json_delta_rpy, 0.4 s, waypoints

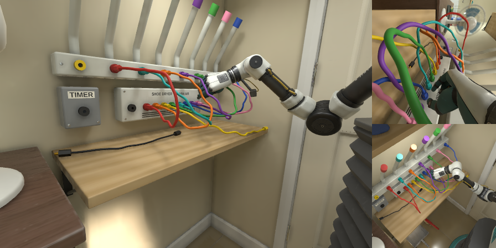R 619 -329 939, 77 -30 -55, 35 93 -2, 9, tips 15 30 124, 16 64 125, 7 43 74, -10 40 66, -21 39 59. Base. Camera 334 400 979, 43 -88 -20, -89 -45 3

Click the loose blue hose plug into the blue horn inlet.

{"arm": {"position": {"x": 49.6, "y": 44.4, "z": -36.2}, "rotation": {"roll": 1.2, "pitch": 1.1, "yaw": 3.0}, "thumb": {"thumb_x": 0.3, "thumb_y": -0.4, "thumb_z": -0.1}, "index": {"index_x": -0.1, "index_y": -0.2, "index_z": 0.0}, "middle": {"middle_x": -0.1, "middle_y": 0.7, "middle_z": -0.6}, "ring": {"ring_x": -0.1, "ring_y": 0.1, "ring_z": -0.4}, "little": {"little_x": 0.2, "little_y": 0.0, "little_z": 0.0}}}
